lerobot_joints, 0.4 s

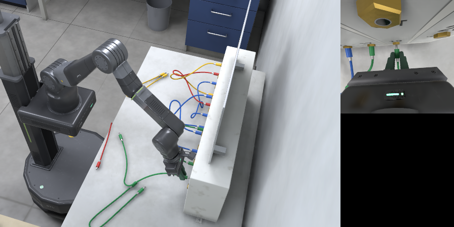R joints 18 55 61 11 42 -25, 721 -251 878, 39 1 -92, 1 -100 0, 13. Torso joints 430. Base. Camera 805 -1040 2190, -13 64 -76, 96 27 6
{"j1.pos": 17.9, "j2.pos": 55.0, "j3.pos": 60.8, "j4.pos": 10.8, "j5.pos": 42.4, "j6.pos": -25.2, "grip.pos": 11, "t1.pos": 430.1, "forward.pos": 0.0, "left.pos": 0.0, "turn_left.pos": 0.0}

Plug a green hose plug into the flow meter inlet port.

{"j1.pos": 17.2, "j2.pos": 57.4, "j3.pos": 56.2, "j4.pos": 10.0, "j5.pos": 44.4, "j6.pos": -23.8, "grip.pos": 0, "t1.pos": 430.0, "forward.pos": -0.4, "left.pos": 0.0, "turn_left.pos": 0.0}
